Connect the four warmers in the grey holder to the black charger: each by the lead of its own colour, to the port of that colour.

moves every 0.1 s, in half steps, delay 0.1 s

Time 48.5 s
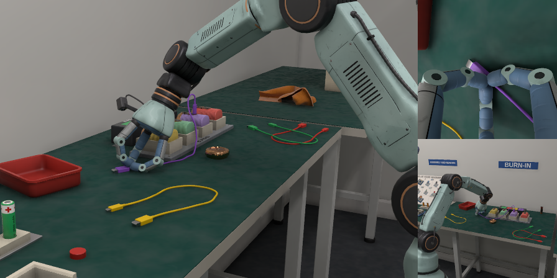C514 R462593541455584469569554548002t500493631i509503631m491503631e547505505

Rt500503498i492498495m508498495
Rt500504498i491498495m509498495
Rt500504497i491497494m509497494
Rt500505497i490497493m510497493
R498504499i489497493m511497493
R498498499t500505496i489496492m511496492
R500492500t500506496i488496491m512496491
R503486502i487495491
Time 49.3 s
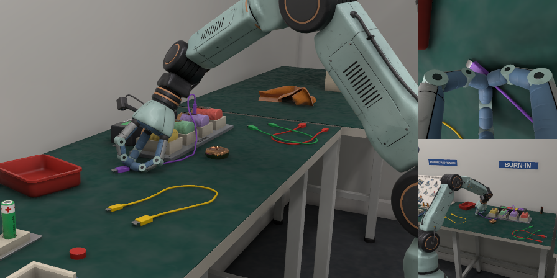C514 R462593541456584469569554548001t500494630i509503631m491503631e547505505

R505480503i487495490m513495490
R505478503t500507495i486495490m514495490
R507474505i485494489m514494489
R508472506t500508494i485494488m515494488
R508470506i484494488
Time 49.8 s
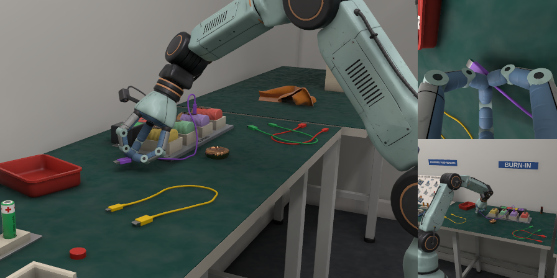C514 R463587542455584469569555548001t500494630i509503631m491503631e549503504

R507470505i484493487m516493487
R505482503t500509493i483493486m517493486
R502494501
Rt500510492i482492485m518493485
hold
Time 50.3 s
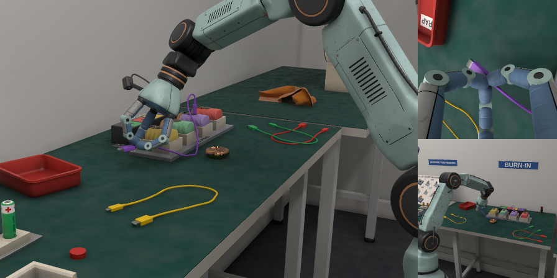C514 R465582543455584469569554548001t500494630i509503631m491503631e551502503

R500498500500498500500t500510491i481492483m519492483
R504476505501494498500
R508452513503490495500t500511491i480491482m520491482
R516438519507482490500
R520436527511476488500t500512490i479491481m521491481
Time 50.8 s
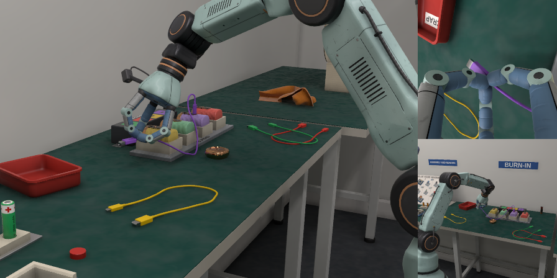C514 R466575544459586468567552553000t500494630i509502631m491502631e551503504

R526444533512472486500t500513489i478490480m521490480
R531454539515468486500
R533466543515468486500i477490478m522490478
R533474543515468489500
R534484541517468490500t500514488i476489477m523489477
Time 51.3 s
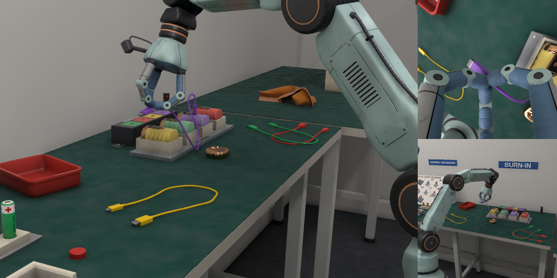C514 R475562554479593471554536576000t500495630i509503631m491502631e548508510

R536488543517468490500
R534492541519468491500t500515487i476489475m524489476
R533494540519468491500t500515486i475488474m525489475
R532494538520468492500
R532494538521470495500
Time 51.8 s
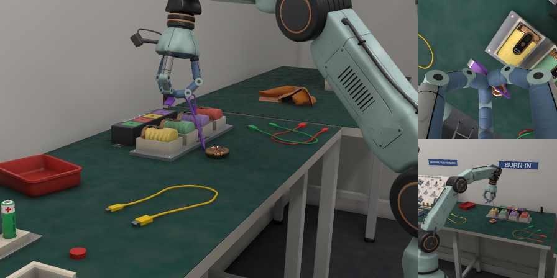C514 R485559566494598484530517594000t500495630i509502631m491502631e547510513

R534494539520470497500
R532494538520468497500
R532494538521468498500
R531494536520468499500
R531494539520468499500
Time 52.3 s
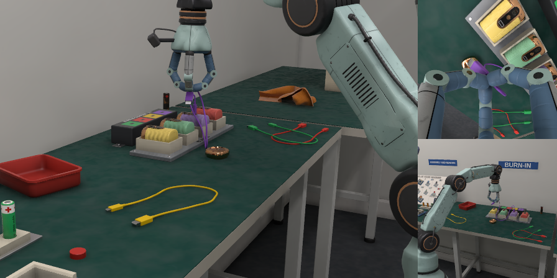C514 R494558577498600502501498600000t500495630i509502631m491502631e551505510

R530494541520468502500
R526494540519470504500
R522496545521470505500
R514496546521468505500
R508496547520468507500
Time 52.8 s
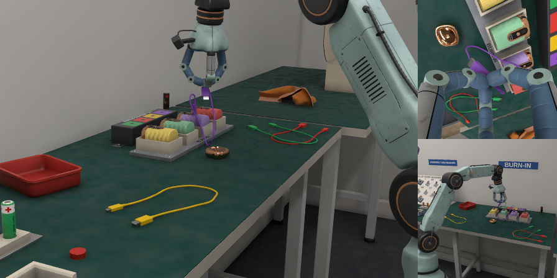C514 R500556589492598519473479594000t500495630i509502631m491502631e557501507

R500496549519468508500
R491498550517468510500
R483500549517468510500
R476500547518470513500
R469500544517470514500
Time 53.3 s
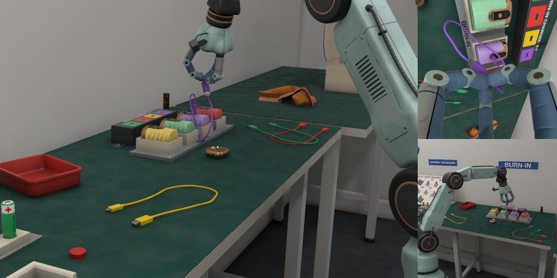C514 R498556603477592531449461577000t500495630i509502631m491502631e558502510

R464502543515468513500
R462502544515468513500
R460502546514468515500
R459504547513470516500
R454506551512468518500
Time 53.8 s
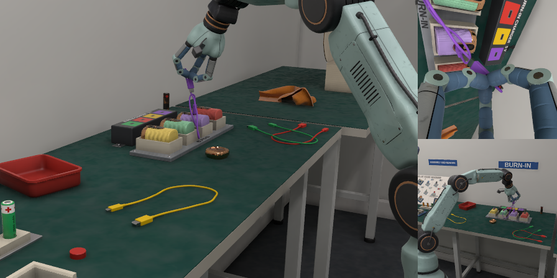C514 R487556615456584533435445553000t500495630i509502631m491502631e556508520

R450512553511468520500
R452522554509472519500
R457534548507476515500
R463544538506482512500
R477544523504490508500
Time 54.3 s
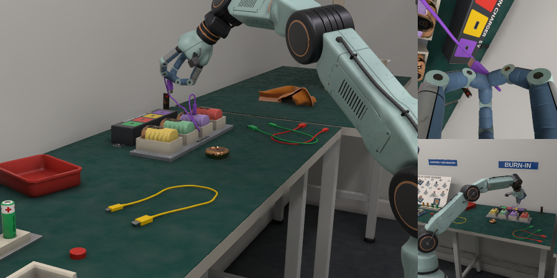C514 R474561628437573525433432531000t500495630i509502631m491502631e553527537

R489538512
R495524507
hold
hold
hold
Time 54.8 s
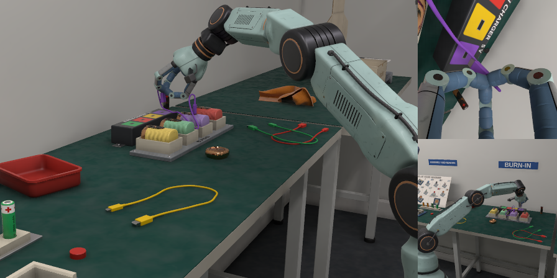C514 R472568631434572524434430528000t500495630i509502631m491502631e552530539

R497506500504502501500
R494514501507502500500
R494516501507502500500
R496516502
R500512500503500500500
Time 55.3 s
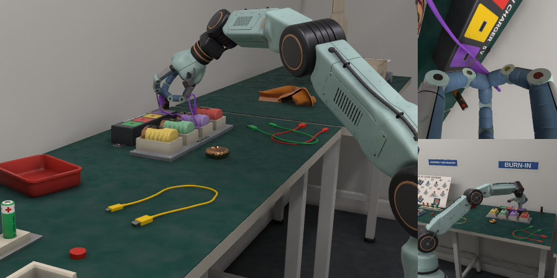C514 R471571631434570528435429526000t500495630i509502631m491502631e552528536

R500508500
R500506500
R500508500
R500508500
R500506500
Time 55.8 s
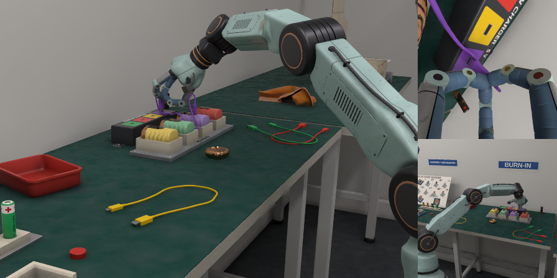C514 R471573631435570529435429525000t500495630i509502631m491502631e552528536

hold
hold
hold
R501506498
R504508498
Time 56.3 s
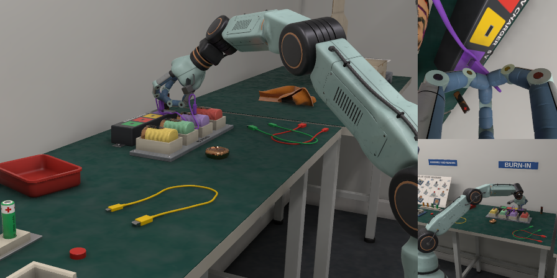C514 R471573631434570529435429525000t500495630i509502631m491502631e552527536

R504510498
R506512499
R503516500
R500522500
R500524500
